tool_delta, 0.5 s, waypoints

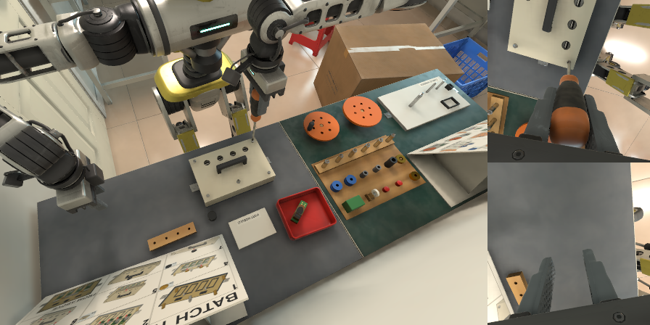R -308 538 191, 0 100 0, -40 0 91, 32. L 55 443 401, 1 100 0, -46 0 89, 29. Base. Camera 1451, 4 88 48, 100 -5 0

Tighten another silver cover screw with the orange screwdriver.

R500500500 L501501499499500364473 B500500500
